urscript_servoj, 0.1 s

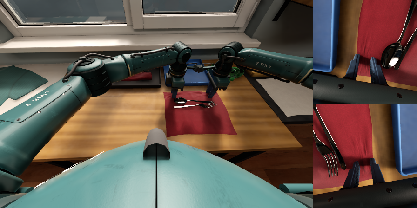R joints 84 48 -93 89 -94 83 -50, 507 -265 13, 0 -1 -100, 100 3 0, 24. L joints 80 -7 -87 56 80 -88 -25, 504 -86 13, 0 0 -100, -100 -3 0, 25. Torso joints 311. Base. Head 0 52. Camera 104 0 433, 62 0 -78, 0 -100 0
servoj([1.4619, 0.8357, -1.6197, 1.5513, -1.6475, 1.4418, -0.8786]) # right
rq_move(198) # right
servoj([1.3994, -0.1201, -1.5205, 0.9788, 1.3919, -1.5350, -0.4400]) # left
rq_move(198) # left
set_torso([0.311])
set_base([0.000, 0.000, 0.0000])
set_head([0.0007, 0.8994])

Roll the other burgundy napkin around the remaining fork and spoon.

servoj([1.4573, 0.8331, -1.6222, 1.5442, -1.6454, 1.4416, -0.8836]) # right
rq_move(207) # right
servoj([1.3935, -0.1229, -1.5231, 0.9714, 1.3905, -1.5309, -0.4441]) # left
rq_move(207) # left
set_head([0.0007, 0.8983])
